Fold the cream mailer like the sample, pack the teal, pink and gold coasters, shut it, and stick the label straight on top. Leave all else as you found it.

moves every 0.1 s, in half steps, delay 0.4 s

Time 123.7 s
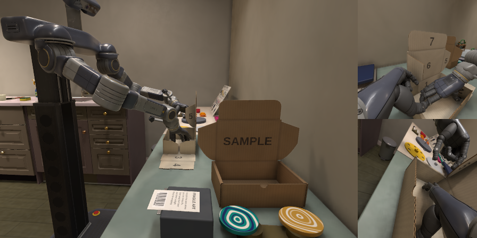C512 R497586495504600500543498590096t515463605i522630607m505633607r488630605l470624585e446508410 L504555524495571429408524531032t515486624i516423625m507456574r490460566l479461559e419519609

L509500539i499500500
Rm499490505 L503500516i499501500
L500500502
Rm499489506
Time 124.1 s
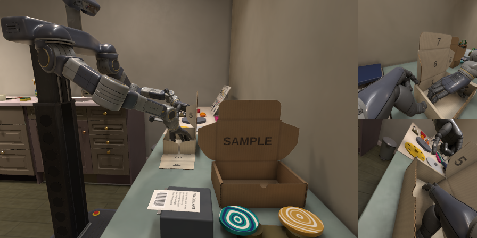C512 R497586495504600500543498590096t515463605i521630607m504633607r488630605l470624585e446508410 L507555535495571429408524531033t515486624i516420625m507456574r490460566l479461559e415520609

Rt500505505i500497502r500499501l501498503 Lt500502500i500498500
R496506496t500510509i500488509m500486510r500490508l502491510 L474500496t500510500i500490500
R496484496t500513511i500487510m500485511r500488510l502489511 L440500496t500518500i500482500
R494466494i500487510m500485511r500488509l501489510 L432498493506506496500t500523499i500478499e449494514
R494456494t500510507i500493505m500486509r500493505l500495504 L445494486513514493500t500517498i500484498e477482516
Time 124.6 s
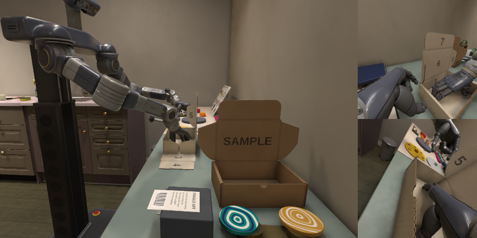C512 R497586495504600500543498590096t515463605i521630607m504633607r488630605l470624585e446508410 L507555538495571429408524531033t515486624i515420625m507456574r490460566l479461559e415520609

R496448496t500506503i500494503m500495503r500495503l500498501 L463494481519522489500e507476515
R496448496t500504502i500496502m500496502r500496503 L480496478523526488500
R496450494t500504502i500497502e501470486 L488498477523526486500t500501500
R493452489i500498501m500497501e499470484 L492498475523526486500
